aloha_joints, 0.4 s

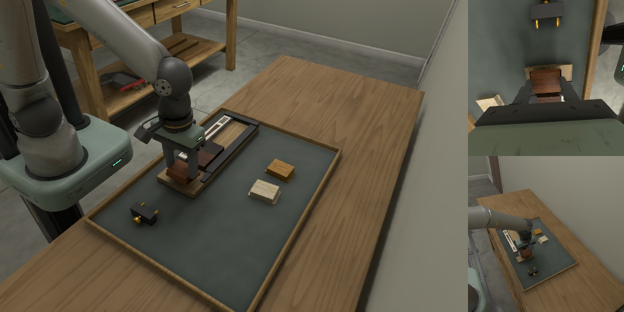R joints 6 10 19 119 -4 52 -75, 438 76 67, 0 0 -100, -100 0 0, 55. Torso joints 421. Camera 815 -337 578, -38 66 -65, 85 52 3
[0.105, 0.166, 0.323, 2.073, -0.070, 0.909, -1.315, 0.50, 0.421]

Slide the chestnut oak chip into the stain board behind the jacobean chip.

[0.087, 0.202, 0.324, 2.093, -0.089, 0.856, -1.284, 0.41, 0.421]
